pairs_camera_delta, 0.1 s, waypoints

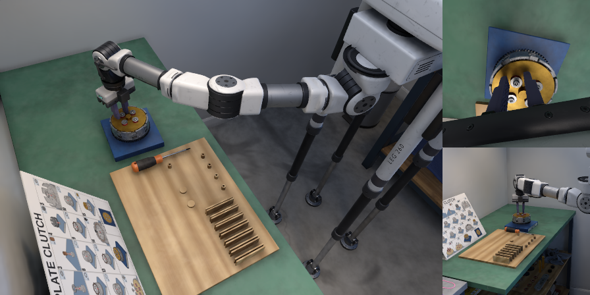R -330 -116 1125, -7 62 78, 63 -58 52, 26. Base. Camera 933, 7 -62 -78

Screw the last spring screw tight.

position x=-1 y=+1 z=-1 rotation rx=+1.2 ry=-10.9 rz=-13.6 | base forward=+0 left=+0 turn_left=+0.0
